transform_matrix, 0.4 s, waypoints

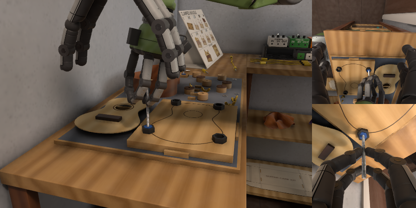R 518 222 109, 18 19 -97, -72 69 0, 1, tips 18 -9 147, 18 8 147, -18 6 146, -18 -6 146. L 476 395 221, 0 0 -100, 100 1 0, 126, tips 18 74 147, 18 -74 147, -18 -74 147, -18 74 147. Base. Camera 324 726 293, 28 -90 -34, -95 -30 0
right matrix: -0.672 -0.719 0.176 0.518 -0.695 0.694 0.185 0.222 -0.255 0.002 -0.967 0.109; gripper: 0.001; thumb: 0.018 -0.009 0.147; index: 0.018 0.008 0.147; middle: -0.018 0.006 0.146; ring: -0.018 -0.006 0.146
left matrix: -0.007 1.000 -0.001 0.476 1.000 0.007 -0.001 0.395 -0.001 -0.001 -1.000 0.221; gripper: 0.126; thumb: 0.018 0.074 0.147; index: 0.018 -0.074 0.147; middle: -0.018 -0.074 0.147; ring: -0.018 0.074 0.147
base: 0.000 0.000 0.000

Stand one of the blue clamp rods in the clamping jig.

right matrix: -0.668 -0.723 0.175 0.518 -0.699 0.690 0.186 0.222 -0.256 0.002 -0.967 0.113; gripper: 0.007; thumb: 0.018 -0.011 0.147; index: 0.018 0.011 0.148; middle: -0.018 0.009 0.146; ring: -0.018 -0.009 0.146
left matrix: -0.007 1.000 -0.001 0.476 1.000 0.007 0.000 0.395 0.000 -0.001 -1.000 0.221
